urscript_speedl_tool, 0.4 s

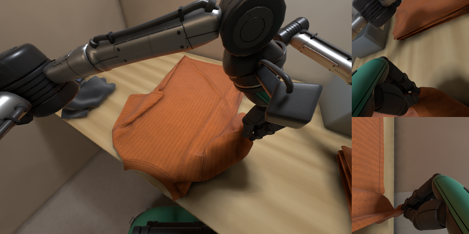R 377 271 559, 50 81 31, -38 -12 92, 0, tips 14 45 123, 22 52 126, 5 45 124, -13 47 121, -27 49 109. L 168 229 135, -3 100 1, -100 -3 10, 0, tips 15 -40 124, 22 -52 126, 2 -49 126, -12 -47 122, -27 -49 109. Base. Head 0 34. Camera 347, 0 78 62, 100 0 0

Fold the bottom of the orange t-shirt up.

speedl(in_tool([-0.012, -0.018, 0.008, -0.01, 0.00, -0.02]), a=5) # right
rq_move(255) # right
set_thumb([0.000, 0.000, 0.000]) # right
set_index([0.000, 0.000, 0.000]) # right
set_middle([0.000, 0.000, 0.000]) # right
set_ring([0.000, 0.000, 0.000]) # right
set_little([0.000, 0.000, 0.000]) # right
speedl(in_tool([0.010, -0.021, 0.001, 0.00, 0.00, 0.00]), a=5) # left
rq_move(255) # left
set_thumb([0.000, 0.000, 0.000]) # left
set_index([0.000, 0.000, 0.000]) # left
set_middle([0.000, 0.000, 0.000]) # left
set_ring([0.000, 0.000, 0.000]) # left
set_little([0.000, 0.000, 0.000]) # left
set_base([0.000, 0.000, 0.000])
set_head([0.00, 0.00])
